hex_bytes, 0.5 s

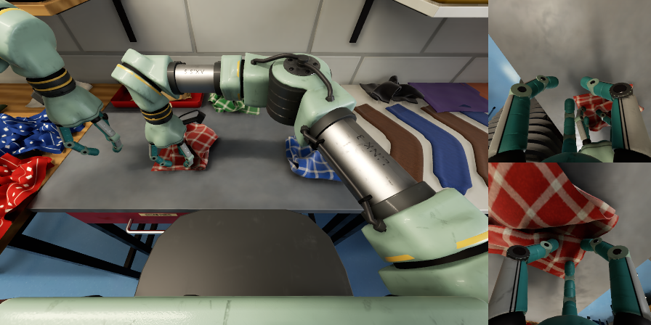R -188 405 333, 0 100 0, -4 0 -100, 40, tips 0 -28 146, 24 14 146, -24 14 146. L -349 334 321, 0 100 -1, -19 1 98, 41, tips 0 28 146, 25 -15 147, -24 -14 147. Base. Head 0 52. Camera 1204, 0 78 62, 100 0 0

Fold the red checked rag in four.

7FE7FC810800800800FFF8008E47B36F476978A90C766787800800800800800800B6A800800800800800800800800800800800800800800
